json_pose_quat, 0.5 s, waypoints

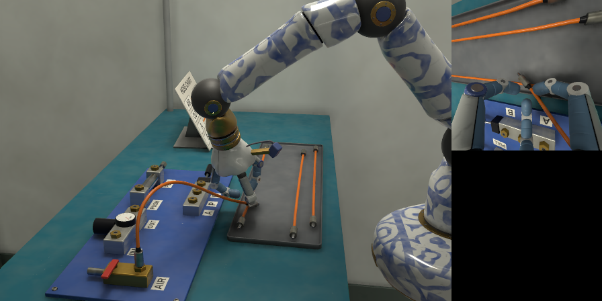R 496 7 39, -23 -33 -91, 51 76 -40, 24, tips 0 -20 133, 17 10 132, -17 10 133. Base. Camera 385 995 497, 15 -93 -34, -99 -15 0
{"arm": {"position": [0.496, 0.007, 0.039], "rotation": [0.064, -0.288, -0.935, 0.196], "gripper": 0.024, "thumb": [0.000, -0.020, 0.133], "index": [0.017, 0.010, 0.132], "middle": [-0.017, 0.010, 0.133]}, "base": [0.000, 0.000, 0.000]}

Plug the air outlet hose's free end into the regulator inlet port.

{"arm": {"position": [0.492, 0.003, 0.022], "rotation": [0.064, -0.289, -0.935, 0.195], "gripper": 0.025, "index": [0.018, 0.010, 0.132]}}
